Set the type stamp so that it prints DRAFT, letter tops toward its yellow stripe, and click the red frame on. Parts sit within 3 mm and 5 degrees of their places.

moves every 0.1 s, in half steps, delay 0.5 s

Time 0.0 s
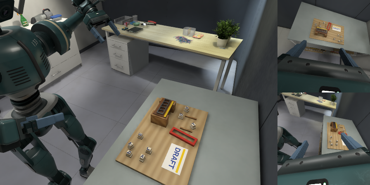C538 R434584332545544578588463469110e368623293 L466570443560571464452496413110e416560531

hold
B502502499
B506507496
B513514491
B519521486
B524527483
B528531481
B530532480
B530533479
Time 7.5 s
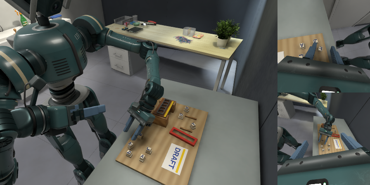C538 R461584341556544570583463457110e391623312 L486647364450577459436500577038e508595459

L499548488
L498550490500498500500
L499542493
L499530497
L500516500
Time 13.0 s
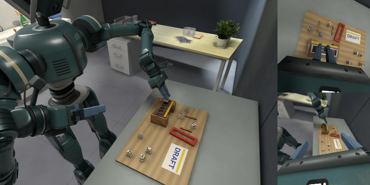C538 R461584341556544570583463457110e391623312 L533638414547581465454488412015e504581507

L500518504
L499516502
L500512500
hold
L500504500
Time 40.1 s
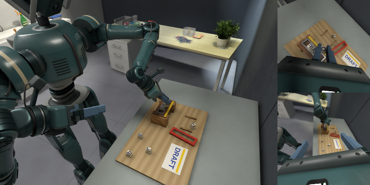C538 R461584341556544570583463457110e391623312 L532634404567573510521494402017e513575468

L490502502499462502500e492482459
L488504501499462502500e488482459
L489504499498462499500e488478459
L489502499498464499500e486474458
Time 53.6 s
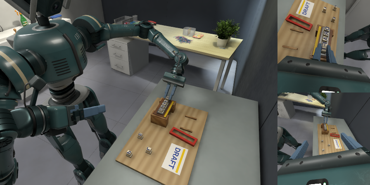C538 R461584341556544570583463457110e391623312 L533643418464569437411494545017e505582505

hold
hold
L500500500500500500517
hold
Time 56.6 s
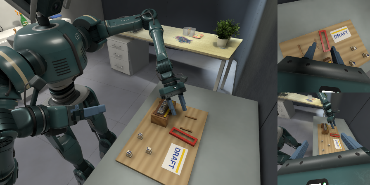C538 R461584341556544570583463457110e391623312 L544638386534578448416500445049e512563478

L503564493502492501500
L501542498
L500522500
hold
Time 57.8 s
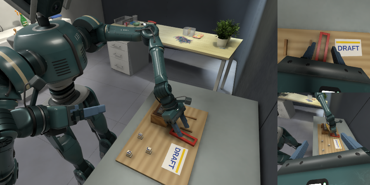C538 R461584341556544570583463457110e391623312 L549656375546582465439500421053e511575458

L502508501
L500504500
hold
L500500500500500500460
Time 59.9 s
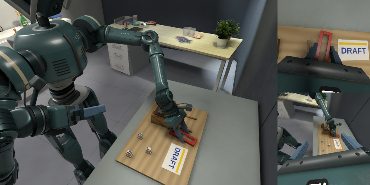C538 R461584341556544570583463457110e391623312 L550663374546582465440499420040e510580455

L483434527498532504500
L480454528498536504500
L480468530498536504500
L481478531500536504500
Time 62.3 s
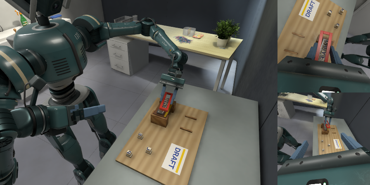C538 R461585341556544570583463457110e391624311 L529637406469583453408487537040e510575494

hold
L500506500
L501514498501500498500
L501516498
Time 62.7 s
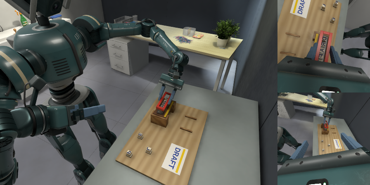C538 R461584341556544570583463457110e391623312 L527639408465583456412486545040e510576494

L498514499503502499500
L500512500
L500510500
L500506500
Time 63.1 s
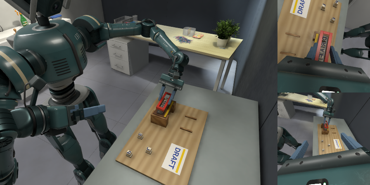C538 R461584341556544570583463457110e391623312 L527640408465583456412486544040e510577494

L499504502
L498502504
L499502506497500497500
L500502504490500489500
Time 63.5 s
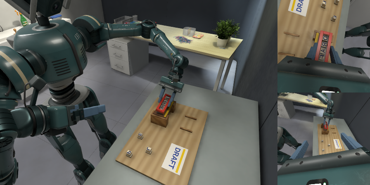C538 R461584341556544570583463457110e391623312 L528643407465584458412486545040e510578492

L499504502484500482500
L497502501484500482500
L498502499486500487500
L500502500491500491500
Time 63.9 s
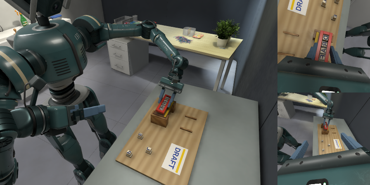C538 R461584341556544570583463457110e391623312 L527644408466584458412487545040e510578494

L500502500
L501502498
L501502494501500503500
L500504496505500504500
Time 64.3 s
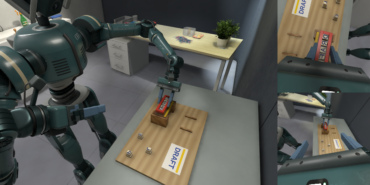C538 R461584341556544570583463457110e391623312 L527644408476583449411502546040e507579500

L501508498506500505500
L502512501505500504500
L501516503503500503500
L501514503501500503500
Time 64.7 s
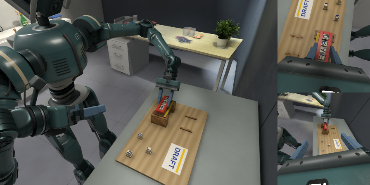C538 R461584341556544570583463457110e391623312 L527645408478582447411505546040e507579501

L501512503
hold
hold
L501490503
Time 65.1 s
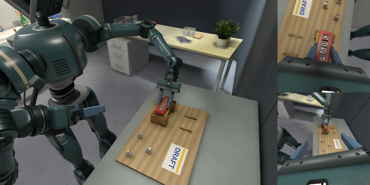C538 R461584341556544570583463457110e391623312 L527646408475583450411500546040e508579498

L501472503499500502500
L501462498506500507500
L499466497513500515500
L502476496513500515500
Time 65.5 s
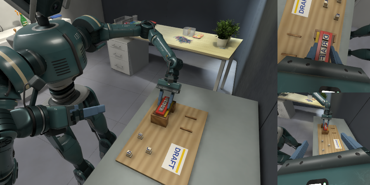C538 R461584341556544570583463457110e391623312 L527647408474583451411499545040e508579498

L501488498508500510500
Le505488489
Re500500500 L500498500
Le500498496
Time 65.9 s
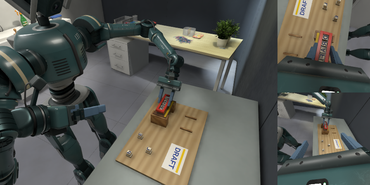C538 R461584341556544570583463457110e391623312 L527641408471583453411495545040e509577496

L500500500
L499504502502500501500
hold
hold
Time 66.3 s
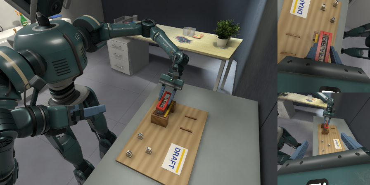C538 R461585341556544570583463457110e391623311 L527639407466584457412487545040e510575493

L501508498497500501500
L501516498495500502500
L500518500494500504500
L500514500
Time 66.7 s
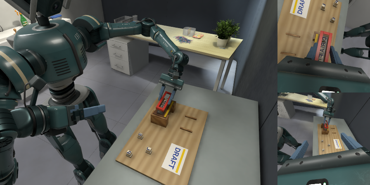C538 R461584341556544570583463457110e391623312 L527639407465584458412486545040e510575493

L501510498
L501510498
L500508500
L499504502
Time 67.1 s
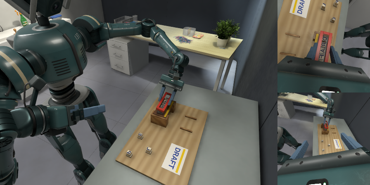C538 R461584341556544570583463457110e391623312 L527641407464582456412486545040e510577493

L497502505498500499500
L497502507496500498500
L500502504492500490500
L500504500484500482500
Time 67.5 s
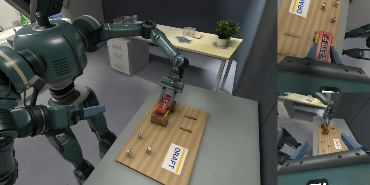C538 R461584341556544570583463457110e391623312 L528643407464582455412486545040e510578493

L498502499484500482500
L497502501486500487500
L500502500491500491500
hold
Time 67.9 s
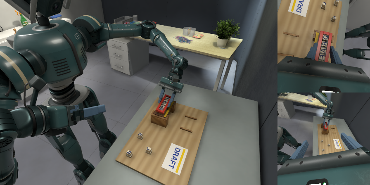C538 R461584341556544570583463457110e391623312 L527644408465581453412488545040e509578496

L501502498
L500504496502500501500
L500506496505500504500
L501508498506500507500
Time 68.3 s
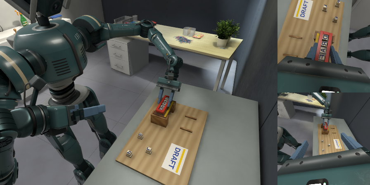C538 R461584341556544570583463457110e391623312 L527644408475580445411504546040e507579502

L502512501506500507500
L501516503
hold
L501516503503500499500
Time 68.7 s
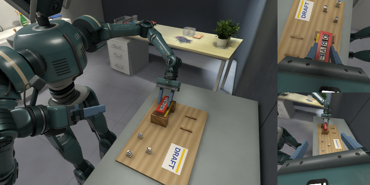C538 R461584341556544570583463457110e391623312 L527645408475580445411504546040e507580500

hold
hold
L501498503
L501480503503500499500
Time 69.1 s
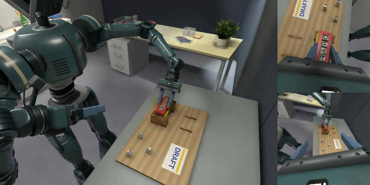C538 R461584341556544570583463457110e391623312 L527646407472580447411499546040e508580499

L501464498508500506500
L499464497513500515500
L500476496511500514500
L502488496508500510500
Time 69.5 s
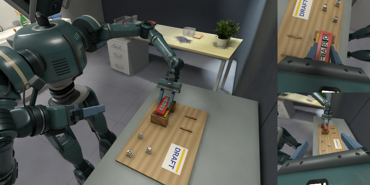C538 R461584341556544570583463457110e391623312 L527646408472580447411499546040e508580499

hold
hold
hold
L499508502
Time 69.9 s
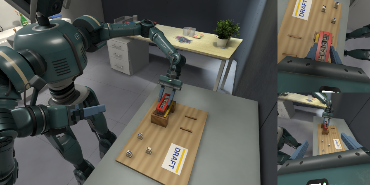C538 R461584341556544570583463457110e391623312 L527639407467581452411490545040e509577495

L499518502
L499520502
L500516500
L500512500
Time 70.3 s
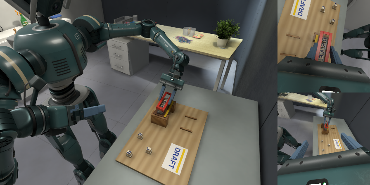C538 R461584341556544570583463457110e391623312 L527638407464581454412486545040e510577494

L500510500
hold
L499504502
L500502504
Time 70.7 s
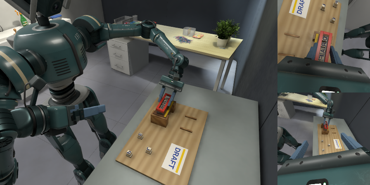C538 R461584341556544570583463457110e391623312 L527642407464581455412486545040e510578494

L499502506499498497500
L498504504492500490500
L497504501484500482500
L499504502484500482500
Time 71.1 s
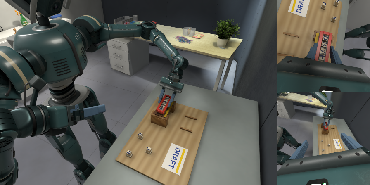C538 R461584341556544570583463457110e391623312 L527643407464582454412486545040e510579494

L499502502487500485500
L498502499491500491500
hold
L499502497
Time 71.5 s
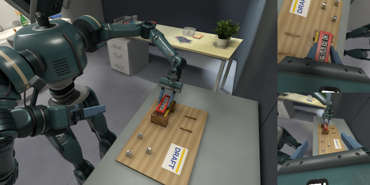C538 R461584341556544570583463457110e391623312 L527644408470581450411496545040e508579498

L500504496501500503500
L500508496505500504500
L501512498506500507500
L500518500506502507500
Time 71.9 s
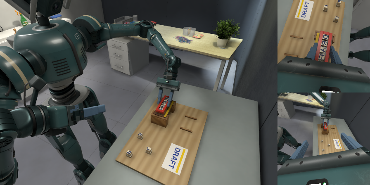C538 R461584341556544570583463457110e391623312 L527645408477580444411506545040e507580502

L499522502504502506500
L499522502
hold
hold
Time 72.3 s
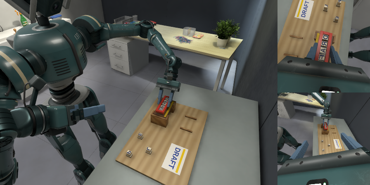C538 R461584341556544570583463457110e391623312 L527645408475581446411502545040e507580500

L499496502
L499480502502500505500
L501466498507500510500
L502464496511500514500
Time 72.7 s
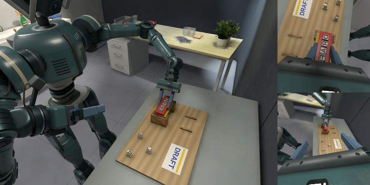C538 R461584341556544570583463457110e391623312 L527646408474581448411500546040e508580499

L502474496511500514500e510482474
L501488498508500510500
L500496500
L500498500502500501500
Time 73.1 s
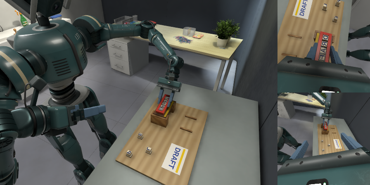C538 R461584341556544570583463457110e391623312 L527642408470581450411496545040e508579499

hold
hold
L501508498494500504500
L503516499488498508500
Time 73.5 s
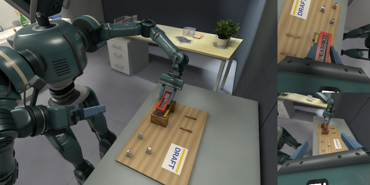C538 R461584341556544570583463457110e391623312 L527639407464581454412486545040e510577494

L502518501488498508500
L501516503490498507500
L500512500494500504500
L500510500
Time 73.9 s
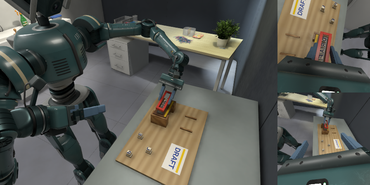C538 R461584341556544570583463457110e391623312 L527639407463581454412486545040e510577494

L500506500
L499504502
L500502504
L499502506499500497500
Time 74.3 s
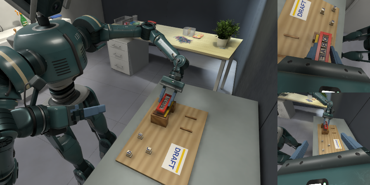C538 R461584341556544570583463457110e391623312 L528643408460575448412485545040e509581496

L498504504492500490500
L499504502484500482500
L497504501482500481500
L497502501484500486500
